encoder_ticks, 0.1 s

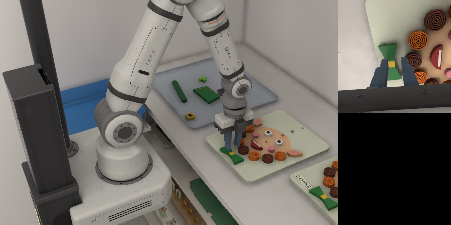R joints 5 22 137 0 21 -94, 411 -33 893, 0 0 -100, 100 -2 0, 23. Torso joints 521. Base. Camera -240 -937 1808, 35 73 -58, 89 -45 -3
2109,2299,3607,2049,2284,977,23,521,0,0,2048

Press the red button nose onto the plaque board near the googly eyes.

2044,2314,3549,2048,2326,1122,37,521,0,0,2048
